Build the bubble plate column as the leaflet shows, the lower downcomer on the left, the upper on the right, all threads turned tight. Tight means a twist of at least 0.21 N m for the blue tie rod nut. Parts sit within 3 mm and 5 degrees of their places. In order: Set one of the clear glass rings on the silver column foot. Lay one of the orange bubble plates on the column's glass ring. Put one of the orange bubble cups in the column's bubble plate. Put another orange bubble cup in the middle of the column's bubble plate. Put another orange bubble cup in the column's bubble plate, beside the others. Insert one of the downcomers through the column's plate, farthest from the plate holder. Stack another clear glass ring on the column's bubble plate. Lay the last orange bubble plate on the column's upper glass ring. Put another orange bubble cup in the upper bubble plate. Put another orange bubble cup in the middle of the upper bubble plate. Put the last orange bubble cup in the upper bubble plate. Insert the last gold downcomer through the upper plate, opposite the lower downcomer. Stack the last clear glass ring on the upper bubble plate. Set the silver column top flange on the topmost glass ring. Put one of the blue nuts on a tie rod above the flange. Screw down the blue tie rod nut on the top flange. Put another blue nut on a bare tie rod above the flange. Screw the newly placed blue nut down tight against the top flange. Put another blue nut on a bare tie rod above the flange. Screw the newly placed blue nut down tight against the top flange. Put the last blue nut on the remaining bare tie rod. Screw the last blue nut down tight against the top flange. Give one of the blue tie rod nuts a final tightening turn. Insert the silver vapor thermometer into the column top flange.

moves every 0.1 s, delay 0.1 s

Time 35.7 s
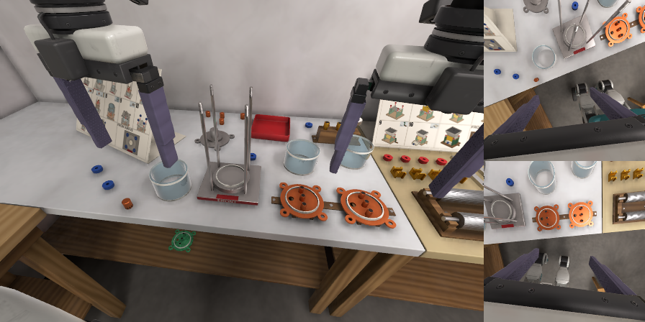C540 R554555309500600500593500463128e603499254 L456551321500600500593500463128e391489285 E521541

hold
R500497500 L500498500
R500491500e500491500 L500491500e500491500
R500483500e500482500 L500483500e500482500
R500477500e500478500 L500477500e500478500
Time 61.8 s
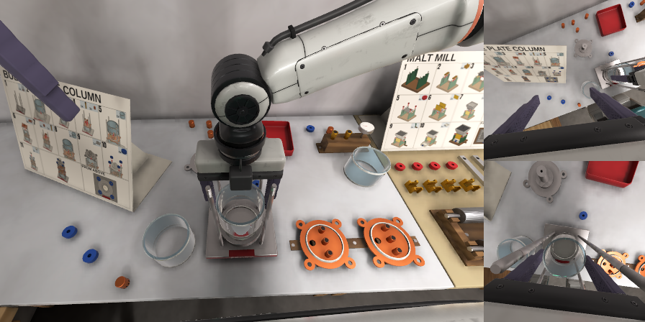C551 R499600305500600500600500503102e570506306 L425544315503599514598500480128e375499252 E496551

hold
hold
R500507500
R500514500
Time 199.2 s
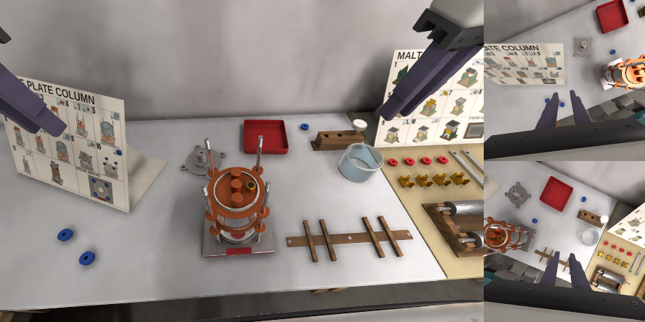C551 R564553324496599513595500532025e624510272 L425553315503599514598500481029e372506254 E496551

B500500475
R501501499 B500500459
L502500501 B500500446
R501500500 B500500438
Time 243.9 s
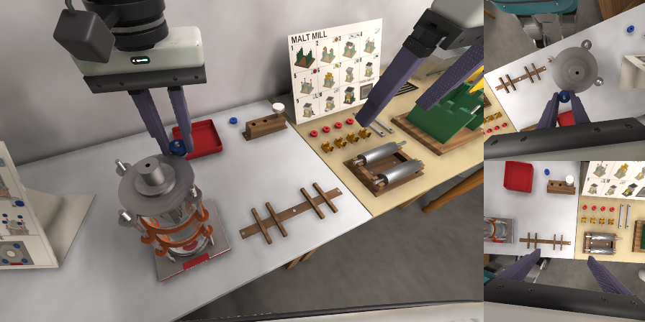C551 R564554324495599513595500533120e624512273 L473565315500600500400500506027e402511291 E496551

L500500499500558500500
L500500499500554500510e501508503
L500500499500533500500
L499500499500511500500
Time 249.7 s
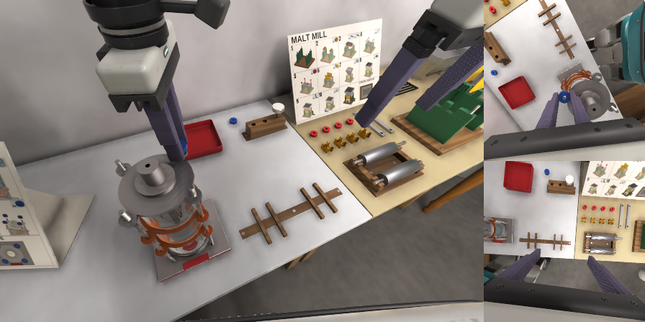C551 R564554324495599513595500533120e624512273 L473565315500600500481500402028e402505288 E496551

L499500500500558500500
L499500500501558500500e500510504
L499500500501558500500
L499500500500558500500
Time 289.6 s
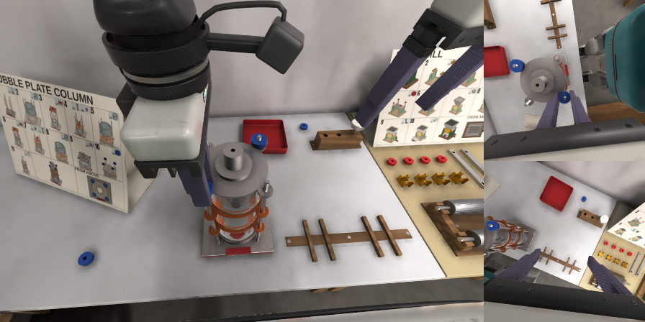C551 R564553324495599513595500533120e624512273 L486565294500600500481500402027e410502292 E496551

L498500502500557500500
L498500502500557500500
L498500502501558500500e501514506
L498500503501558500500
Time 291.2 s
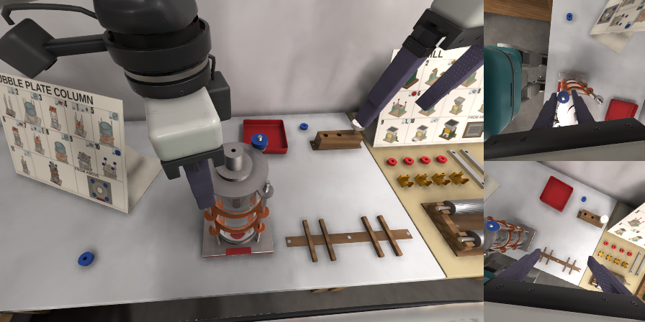C551 R564554324495599513595500533120e624512273 L485565294499600500461500592037e412513297 E496551

L500500500500444500500e496484493
L500500500500442500500
L500500500500442500500
L500500500500442500500e498483492
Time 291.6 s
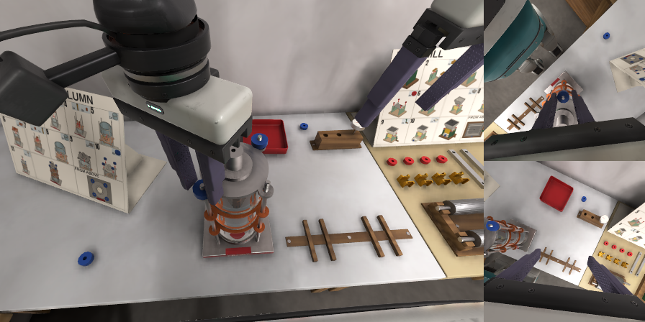C551 R564553324495599513595500533120e624512273 L485565294500600500405500532037e411507294 E496551

L500500500500442500500
L500499500500442500500
L500500500500442500500e500482490
L500500500500442500500
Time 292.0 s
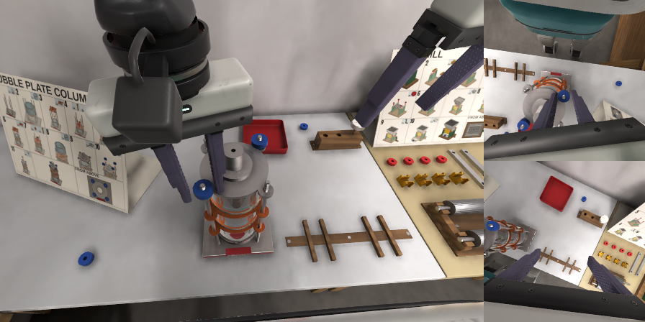C551 R564554324495599513595500533120e624512273 L485565294500600500415500447037e410499290 E496551

L500499499500443500500e502482489
L500500500500443500500
L500500500500442500500e503482489
L500500500500442500500
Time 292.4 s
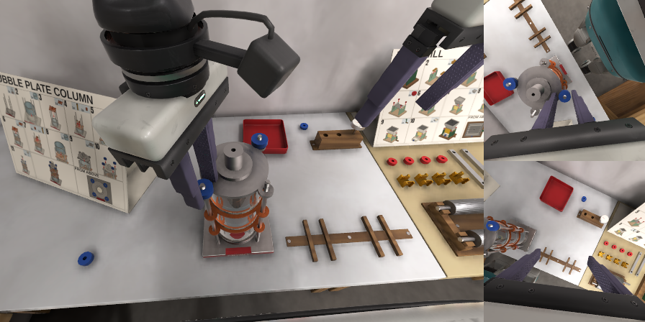C551 R564553324495599513595500533120e624512273 L485565294500600500487500401037e411491285 E496551

L500500500500442500500e505480487
L500500500500442500500
L501500500500443500500e507480485
L500500500499447500478
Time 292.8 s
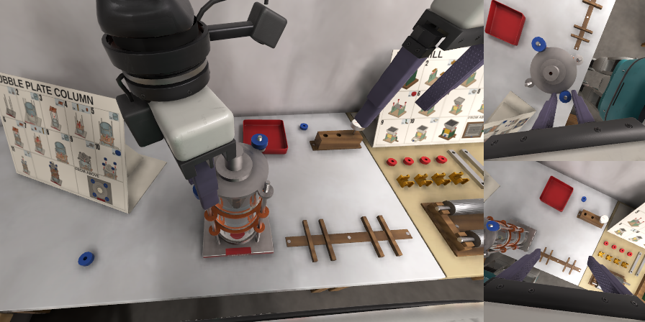C551 R564554324495599513595500533120e624512273 L485566294500600500569500428037e414483279 E496551

L500499500500467500500
L500500500500488500500
hold
L500500500
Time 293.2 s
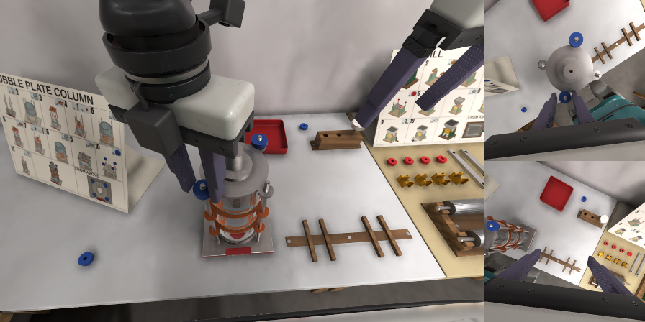C551 R564554324495599513595500533120e624512273 L485566294500600500592500461030e415480277 E496551

hold
hold
hold
L499500501500524500500e497506505
L499500501500547500500
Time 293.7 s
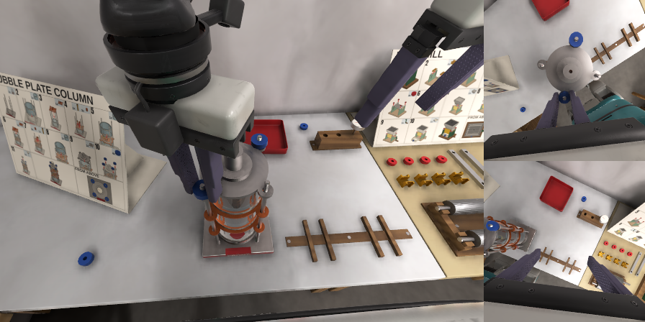C551 R564554324495599513595500533120e624512273 L486566294500600500586500449027e414481278 E496551

L498500501500555500500e493518514
L498500501500555500500
L498500501500555500500
L498500501500555500500e495518511
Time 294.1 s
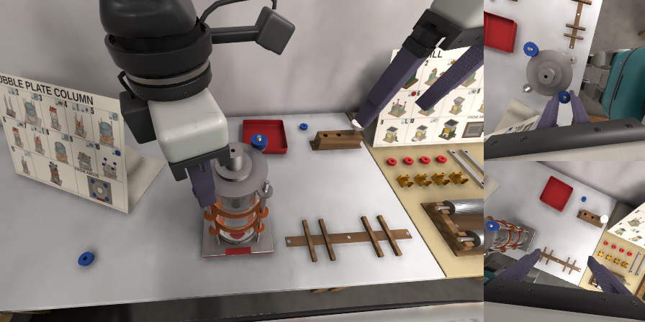C551 R564554324495599513595500533120e624512273 L486566294500600500520500402027e412490285 E496551

L498500501500555500500
L498500502500556500500e496517510
L498500502500556500500
L498500502500555500500
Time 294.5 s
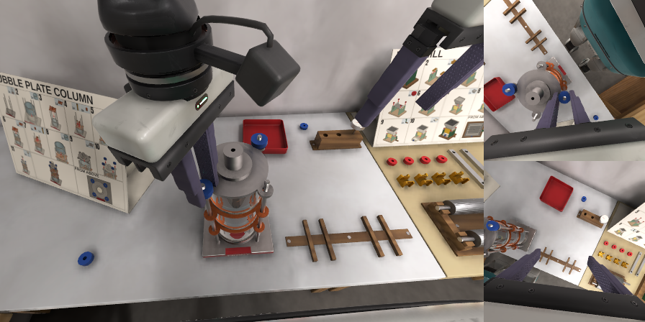C551 R564553324495599513595500533120e624512273 L486566294500600500440499420027e411497289 E496551

L498500502500555499500e498516508
L498500502500554499500
L498500502500545500500
L499500503501536500500
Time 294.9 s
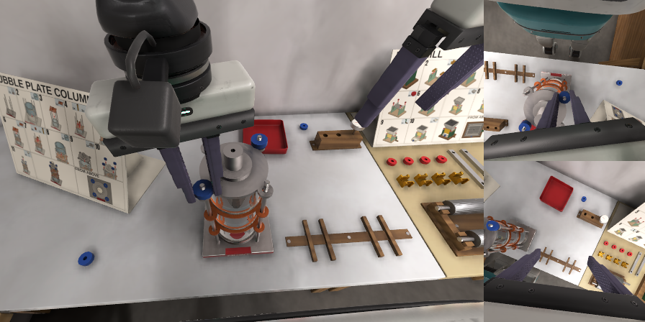C551 R564554324495599513595500533120e624512273 L486566294500600499401500484027e411504293 E496551

L499500503501532500500e499508503
L499500503500532499500
L499500503500532499500
L499499503501532499500e500507503
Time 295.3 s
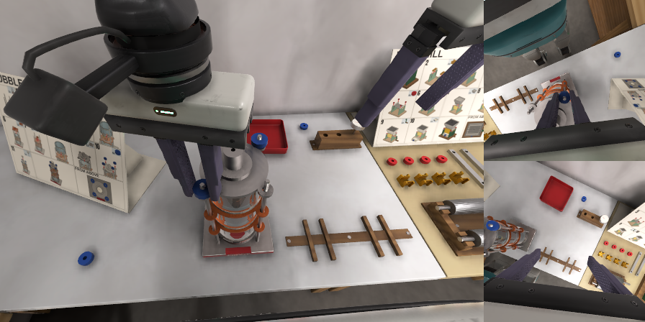C551 R564553324495599513595500533120e624512273 L485566294500600499405500531027e411508295 E496551

L499499503501532500500
L499499502501532499500
L499499502501532499500
L499499502500530500500
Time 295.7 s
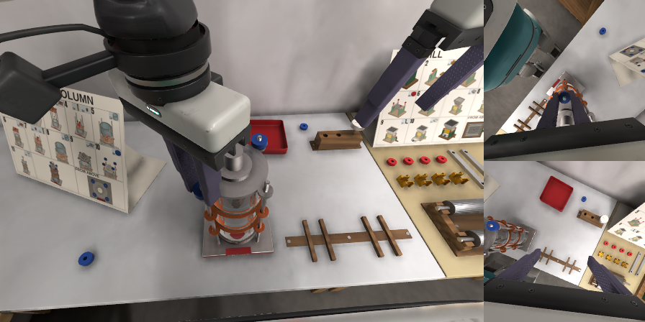C551 R564554324495599513595500533120e624512273 L485566294500600500429500570027e411512296 E496551

L499499502500519500500e501503501
L499499502500508500500
hold
hold
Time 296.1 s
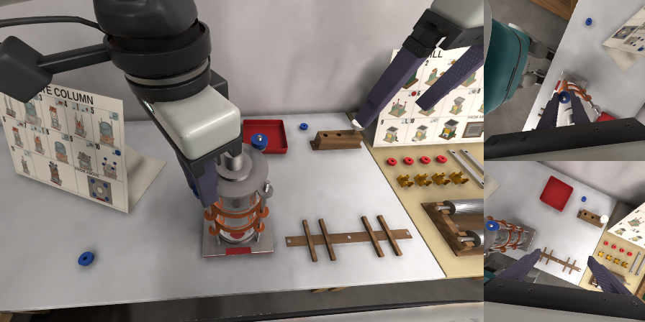C551 R564554324495599513595500533120e624512273 L485566294500600499440500580027e412512296 E496551

L500500500500500500500
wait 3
L500500501500500500510
hold
hold
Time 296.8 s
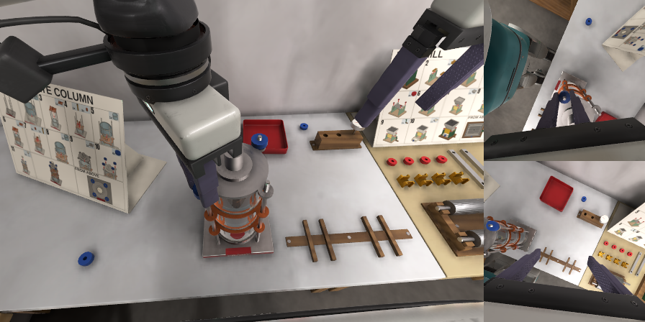C551 R564554324495599513595500533120e624512273 L486566294500600500440500580028e412513296 E496551

hold
hold
hold
L499487500500502500500
L498475501501502500509
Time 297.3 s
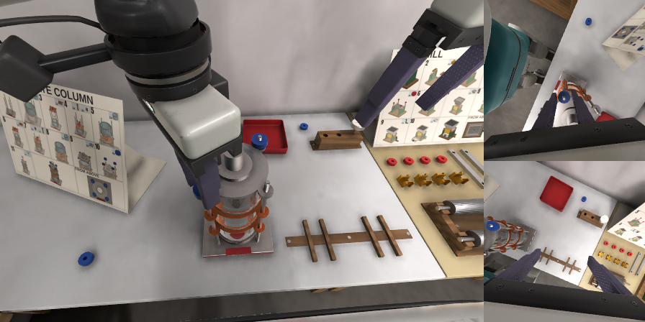C551 R564554324495599513595500533120e624512273 L485565294500600499441500581037e412512296 E496551

L495471500501498500500e498481492
L489473499500494500500e489475485
L477484497500487500500e477482481
L467498496500480500500e468496481
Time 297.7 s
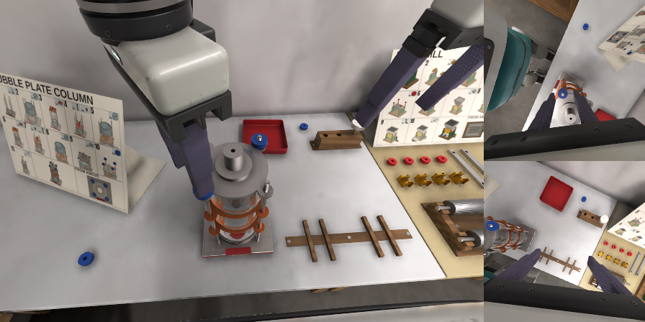C551 R564554324495599513595500533120e624512273 L482553294500600500436500577046e407503290 E496551

L463514496499472500500e463506480
L463524496499466500500
L467527496500463501500
L470526496500463501500
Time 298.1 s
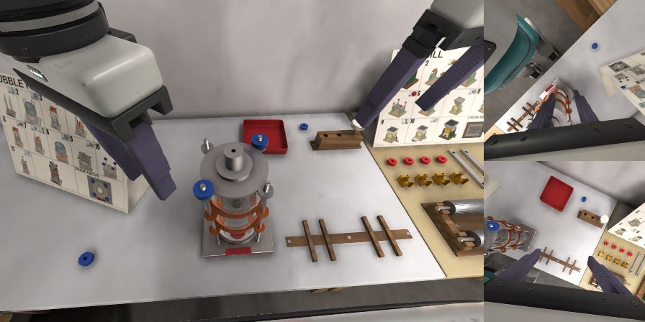C551 R564554324495599513595500533120e624512273 L466560292500600500409500541046e391508281 E496551

L472525497500463500500e475510478
L474524497500463500500e476510478
L475523497500463500500e480511479
L475523497500463501500e480512479
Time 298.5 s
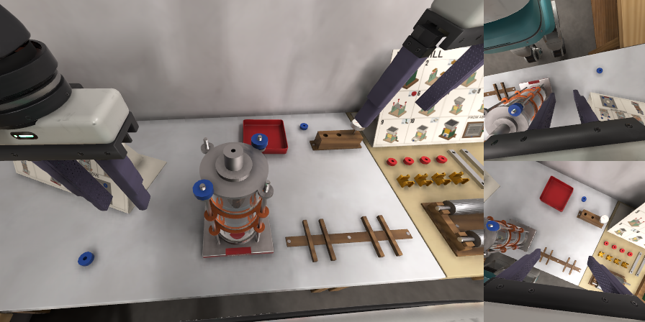C551 R564554324495599513595500533120e624512273 L454571291500600500401500485046e380513272 E496551

L475523497500463501500e482513479
L476522497500464500500
L476522497500464500500
L476522497500463500500
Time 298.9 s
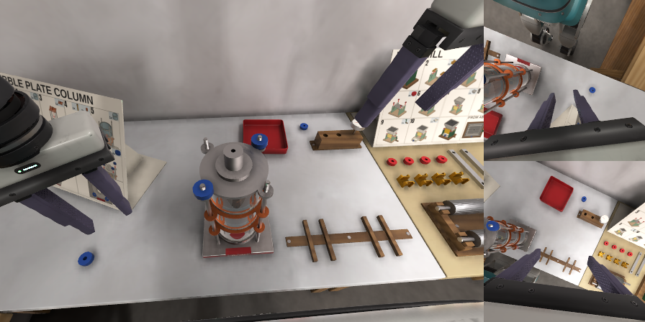C551 R564554324495599513595500533120e624512273 L443581289500600500424500434046e371519261 E496551

L476522497500463501500
L476522498500463501500
L475522498500463500500
L474523497500463500500
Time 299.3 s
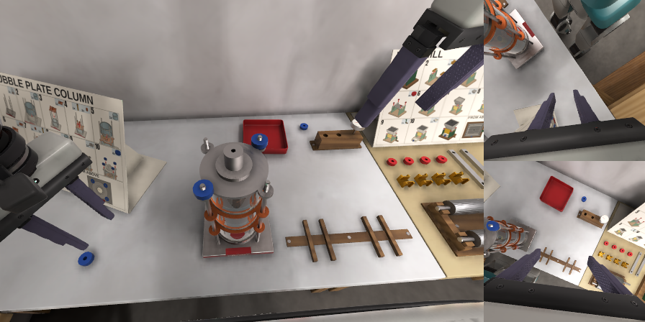C551 R564554324495599513595500533120e624512273 L432591288500600500472500404046e366527250 E496551

L473524496500463501500
L473525497500464501500
L471527497500464500500
L470530496500464500500
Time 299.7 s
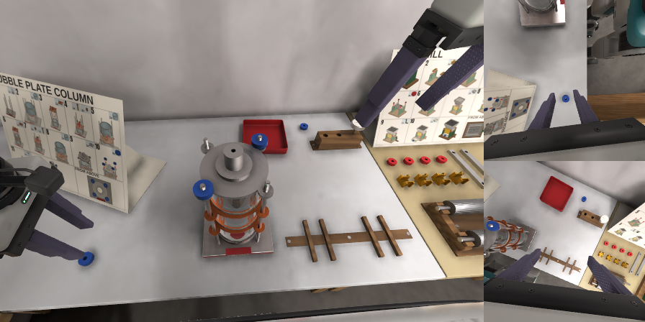C551 R564554324495599513595500533120e624512273 L420603287500600500528500404046e362533236 E496551

L473534496500466501500
L478535498500470501500
L487530499500479500500
L495522499501488500500
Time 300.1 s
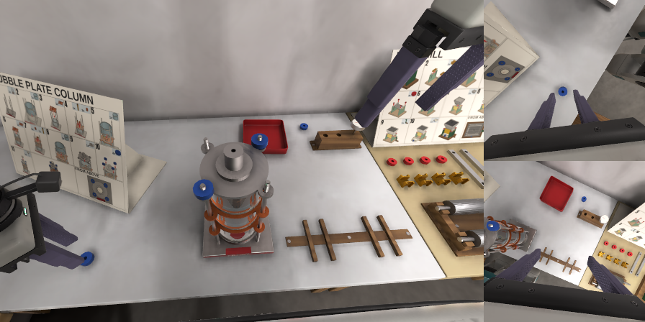C551 R564554324495599513595500533120e624512273 L409617286500600499570499429046e362536229 E496551

L499511500
L501503500500499500500
hold
hold
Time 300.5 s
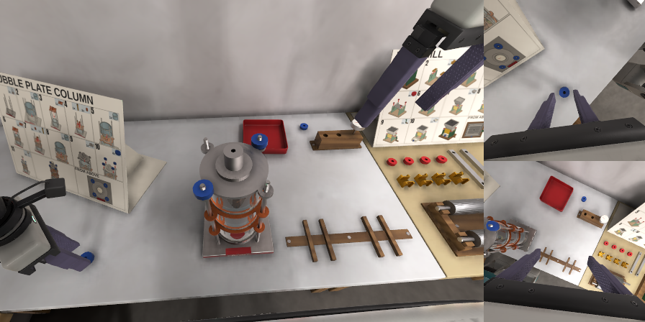C551 R564554324495599513595500533120e624512273 L409622285500600500575500434046e362536230 E496551

L500508500
L500515500
L500517501
L499514500
